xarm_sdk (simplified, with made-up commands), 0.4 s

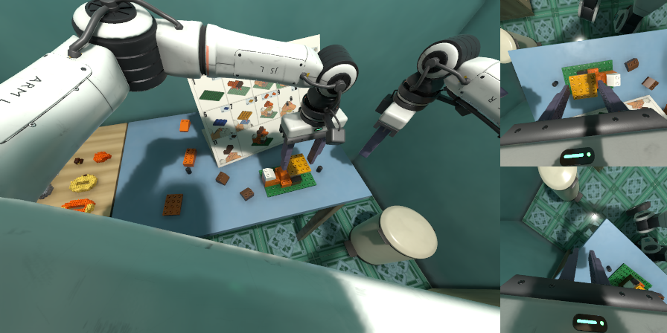R 540 -255 88, 0 0 -100, -83 56 0, 26. L 451 -56 88, 0 0 -100, -45 89 0, 71. Head 12 57. Camera 138 15 513, 53 11 -84, 21 -98 0
right.set_servo_cartesian([539.8, -255.0, 88.1, -179.9, -0.1, -123.8])
right.set_gripper_position(170)
left.set_servo_cartesian([451.2, -55.6, 88.3, 179.9, 0.0, -153.4])
left.set_gripper_position(469)
head.move(12.0, 57.0)

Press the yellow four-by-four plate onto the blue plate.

left.set_servo_cartesian([449.5, -55.9, 102.1, 180.0, 0.1, -153.3])
left.set_gripper_position(203)
